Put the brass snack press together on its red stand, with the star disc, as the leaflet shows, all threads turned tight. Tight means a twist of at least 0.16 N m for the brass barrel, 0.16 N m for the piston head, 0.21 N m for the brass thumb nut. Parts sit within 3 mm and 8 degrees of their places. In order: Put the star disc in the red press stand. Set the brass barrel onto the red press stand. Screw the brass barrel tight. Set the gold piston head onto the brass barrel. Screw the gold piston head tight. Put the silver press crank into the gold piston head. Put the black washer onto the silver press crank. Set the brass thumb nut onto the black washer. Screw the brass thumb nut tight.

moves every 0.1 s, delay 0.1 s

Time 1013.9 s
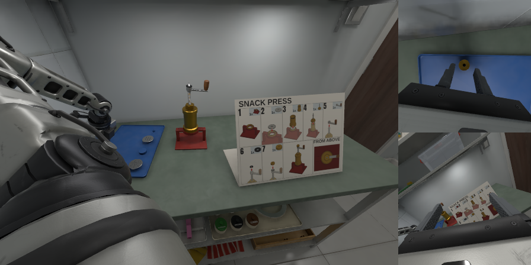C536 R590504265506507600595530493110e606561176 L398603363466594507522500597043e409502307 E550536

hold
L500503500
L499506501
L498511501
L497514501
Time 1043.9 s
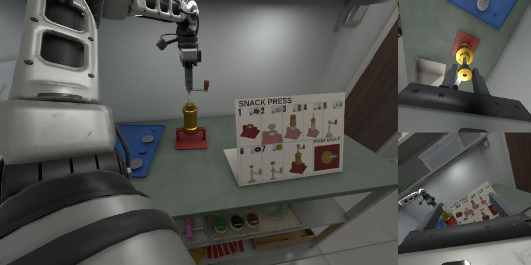C536 R590504265506507600595531493110e606561176 L491546387500600500482500598028e450488328 E550536

hold
L500500500500504500500
L500500500500523500493
L500500500500544500504
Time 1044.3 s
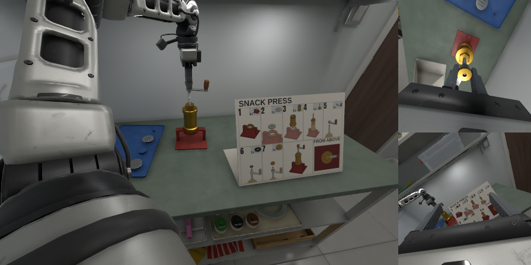C536 R590504265506507600595531492110e606561176 L491546387500600500488500599027e449488328 E550536

L500500500500555500500e491512507
L500500500500557500500
L500500500500556500500
L500500500500556500500
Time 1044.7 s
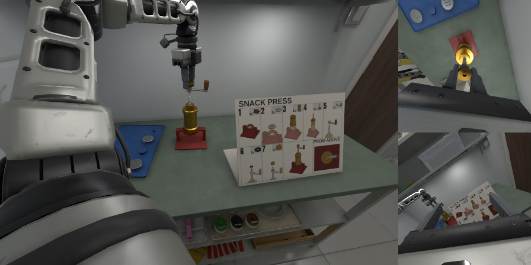C536 R590504265506507600595531493110e606561176 L491546387500600500563500578027e446492330 E550536

L500500500500557500500
L500500499500557500500
L500500499500556500500
L500500500500556500500
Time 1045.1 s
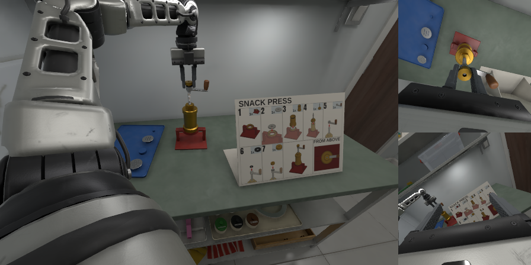C536 R590504265506507600595531492110e606561176 L491546387500600500600500506027e444496332 E550536

L500500500500557500500
L500500500500557500500e496509504
L500500500500556501500
L500500500500556500500
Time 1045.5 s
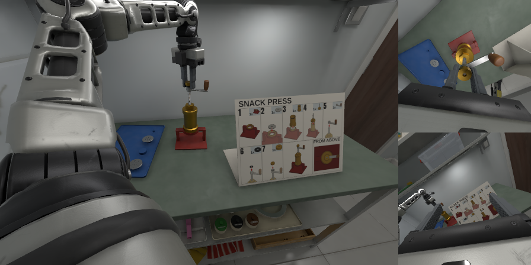C536 R590504265506507600595531492110e606561176 L491546387500600500572500430027e443499333 E550536

L500500500500557500500
L500500500501557500500
L500500500501556500500
L500500500500556500500e498508503
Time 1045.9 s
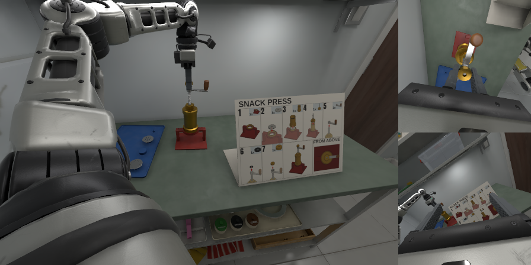C536 R590504265506507600595531492110e606561176 L491546387500600500496500400027e442501334 E550536

L500500500500557500500
L500500500501557500500
L500500500501557500500
L500501500500557500500
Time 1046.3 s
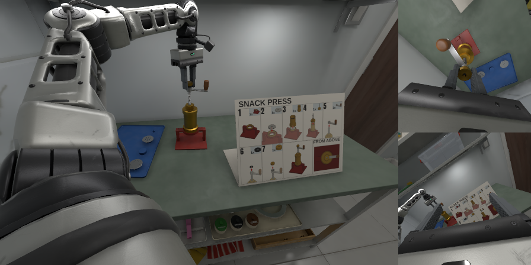C536 R590504265506507600595531492110e606561176 L491546387500600500423500436027e442504335 E550536

L500501500500556500500
L500501500500554500500
L500500500500542500500
L500500500501527500513e499505502
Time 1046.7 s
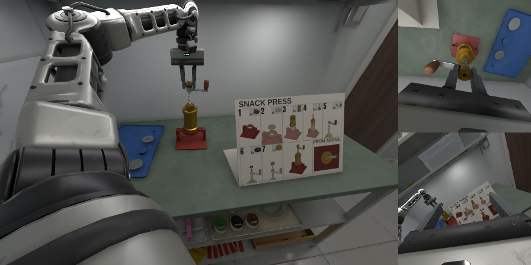C536 R590504265506507600595530492110e606561176 L491547387500600500401500510027e442505336 E550536

L500500500501513500500
L500500500500504500500
L500500500
hold
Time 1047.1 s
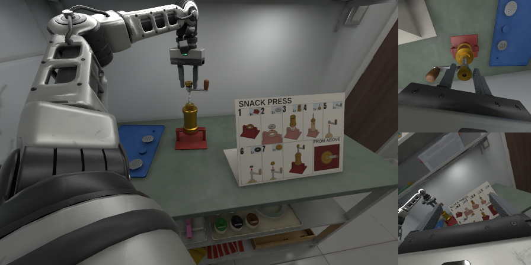C536 R590504265506507600595531492110e606561176 L491546387500600500404500527040e441506336 E550536

hold
L500500500500477500500
L500500500500454500500
L500500500500444500500
L500500500500443500500
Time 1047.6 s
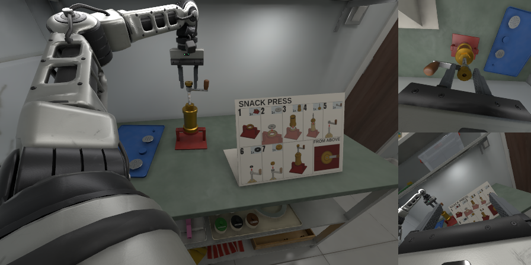C536 R590504265506507600595531492110e606561176 L491546387500600500400500495040e442505336 E550536

L500500500500443500500e500498499
L500499500500444500500
L500500500500444499500
L500500500500443499500
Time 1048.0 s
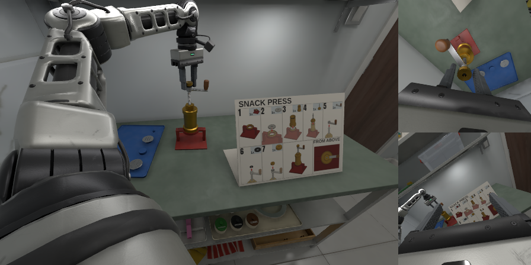C536 R590504265506507600595531493110e606561176 L491547387500600500437500422040e442504335 E550536

L500500500500443500500
L500500500500444500500e502496499
L501500500500444500500
L500500500500444500500
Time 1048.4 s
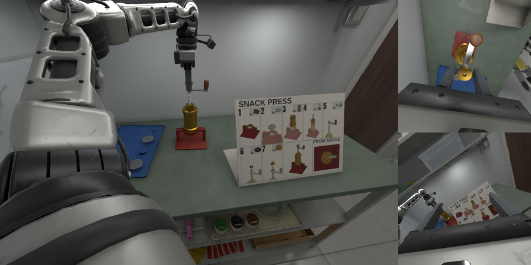C536 R590504265506507600595530492110e606561176 L491546387500600500516500401040e442501334 E550536

L500500500500443500500
L500500500500443500500e501496498
L500500500500444500500
L500500500500444500500
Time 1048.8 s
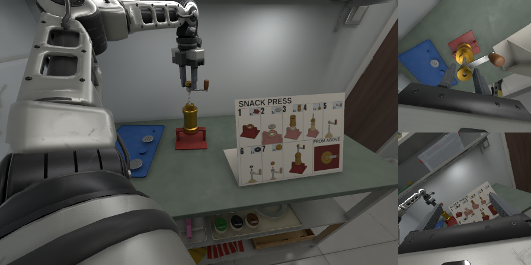C536 R590504265506507600595531492110e606561176 L491546387500600500584500446040e443499333 E550536

L500500500500443500500
L500500500500443500500
L500499500500444500500
L500499500500444500500e503493497
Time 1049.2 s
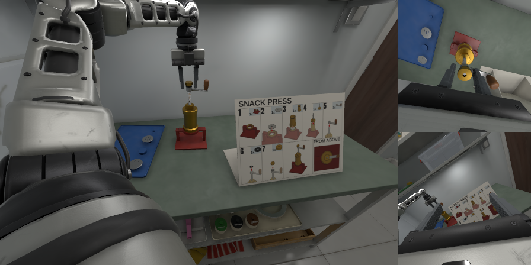C536 R590504265506507600595531492110e606561176 L491547387500600500597500526040e445496332 E550536

L500500500500444500500
L500501500500443500500
L500500500500443500500
L500499500500446500500
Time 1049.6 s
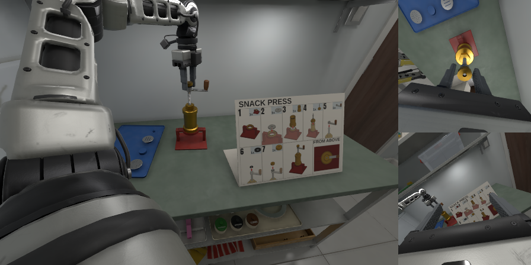C536 R590504265506507600595530492110e606561176 L491547387500600500546500589040e447492330 E550536

L500500500500456500500
L500500500500469500500
L500500500500483500500
hold
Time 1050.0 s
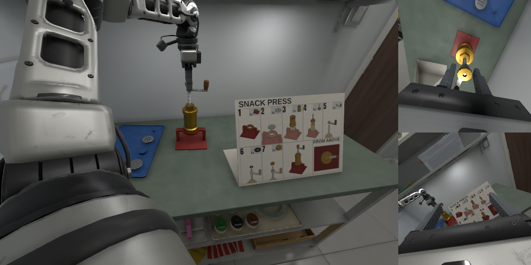C536 R590504265506507600595531492110e606561176 L491547387500600500482500598040e449489328 E550536

hold
L500500500500501500481
hold
hold
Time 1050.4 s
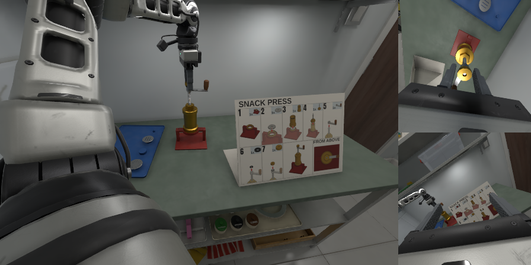C536 R590504265506507600595531492110e606561176 L491547387500600500477500597029e449488328 E550536

hold
L500500500500504500500
L500501500500523500490e494507503
L500501500500544500500
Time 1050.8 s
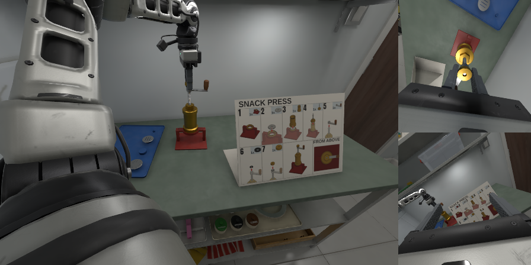C536 R590504265506507600595531492110e606561176 L491547387500600500484500599029e449488328 E550536

L500501500500554500500
L500501500500556500500
L500501500500557500500
L500501500500557500500
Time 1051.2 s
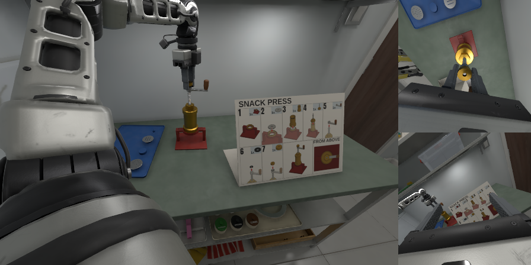C536 R590504265506507600595531492110e606561176 L491546387500600500558500581029e446492330 E550536

L500501500500557500500
L500501500500556500500e495511505
L500501500500556500500
L500501500500557500500
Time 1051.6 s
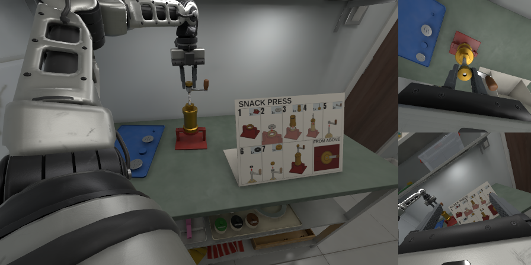C536 R590504265506507600595530493110e606561176 L491546387500600500599500511029e444496332 E550536

L500501500500557500500
L500501500500556500500
L500501500501556500500
L500501500501557500500
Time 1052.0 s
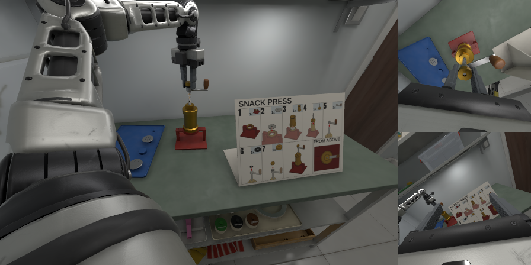C536 R590504265506507600595531493110e606561176 L491546387500600500575500434029e443499333 E550536

L500501500500557501500e499508504
L500501500500556501500
L500501500500556500500
L500501500500557500500
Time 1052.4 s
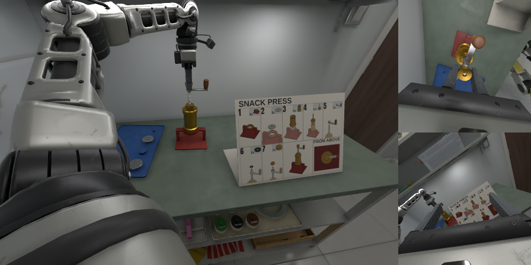C536 R590504265506507600595531493110e606561176 L491546387500600500501500400029e442502335 E550536

L500501500501557500500
L500501500500557500500
L500501500500557500500
L500501500500556500500e498507502
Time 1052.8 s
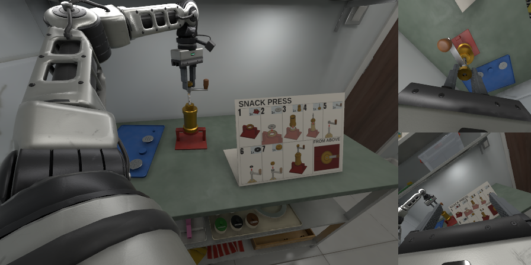C536 R590504265506507600595531493110e606561176 L491547387500600500426500432029e442503335 E550536

L500501500500556500500
L500501500500555500500
L500501500500548500500
L500501500500538500500
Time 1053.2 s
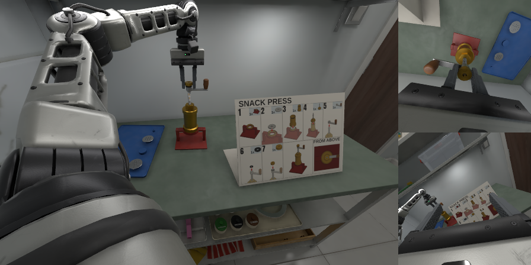C536 R590504265506507600595531492110e606561176 L491547387500600500400500505029e442505336 E550536

L500501500500522500500
L500500500500508500500
hold
hold
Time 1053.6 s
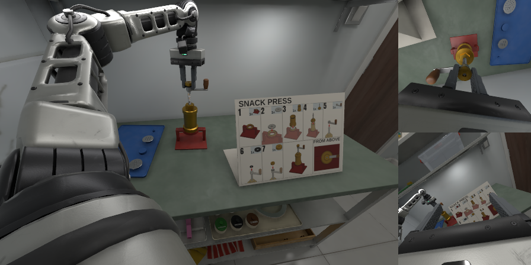C536 R590504265506507600595531492110e606561176 L491547387500600500405500532027e442506336 E550536

L500500500500516500504
L500500500500529500500
L500500500500523500500
L500500500500510500500
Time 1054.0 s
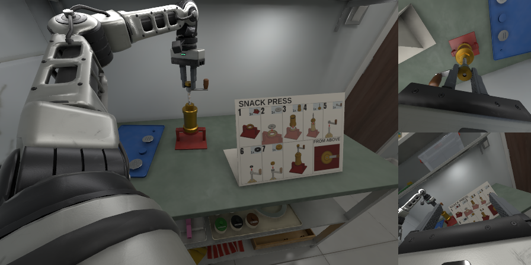C536 R590504265506507600595531492110e606561176 L491547387500600500415500553029e442506336 E550536

hold
hold
hold
L500500500500501500524
hold
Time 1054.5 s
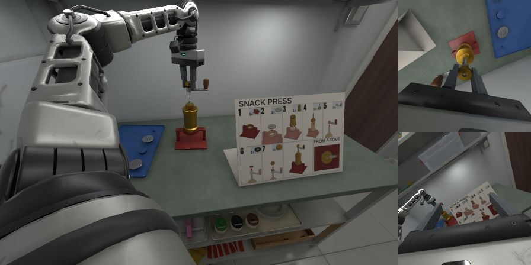C536 R590504265506507600595531493110e606561176 L491547387500600500417500556028e442506336 E550536

hold
hold
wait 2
L498500497
L496499493
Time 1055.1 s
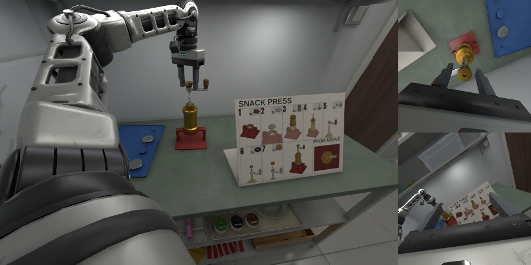C536 R590504265506507600595531492110e606561176 L491547387500600500418500557052e442506336 E550536

L493498488501500500500
L490497482502499500500e479513496
L492497476504497498500e474520495
L495497470507494496500
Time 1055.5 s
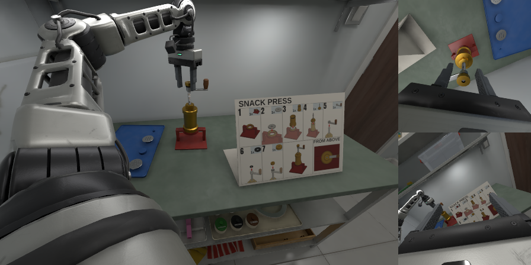C536 R590504265506507600595531493110e606561176 L488546382500600502418499557052e436509335 E550536

L501499466511490494500
L507500464514488492500
L509501467514488492500
L509501472512490493500
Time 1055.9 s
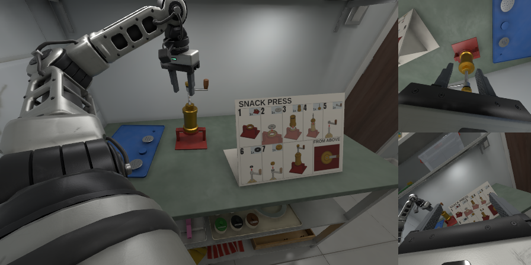C536 R590504265506507600595531493110e606561176 L488545368508598518411499545052e424522332 E550536

L507501480508493494500
L504501487505495496500
L502500494
hold
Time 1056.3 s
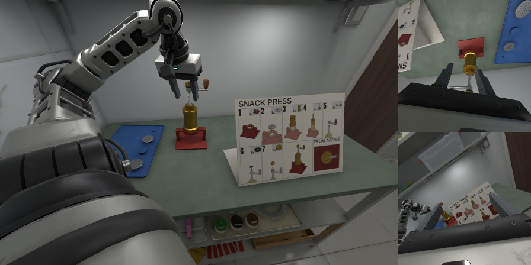C536 R590504265506507600595531493110e606561176 L491546359513593533406501534052e422530332 E550536

L500500500
L500501500500500500500
hold
L500500500
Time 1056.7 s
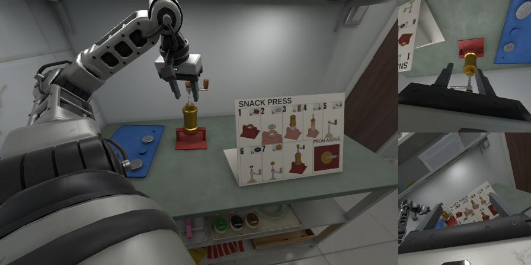C536 R590504265506507600595530492110e606561176 L491546358513593533406501534052e422530331 E550536

hold
hold
hold
hold
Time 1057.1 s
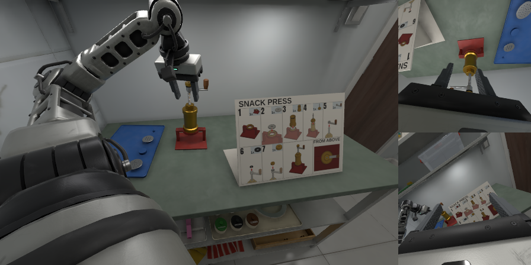C536 R590504265506507600595530492110e606561176 L491546358513593533406501534052e422530331 E550536

hold
hold
hold
hold
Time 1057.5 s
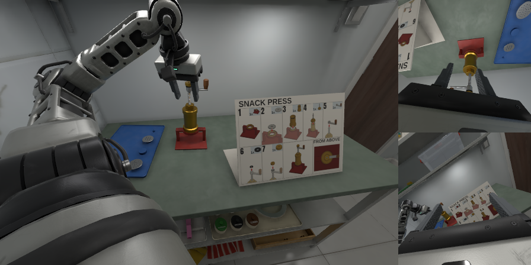C536 R590504265506507600595531492110e606561176 L491546358513593533406501534052e422530332 E550536

done
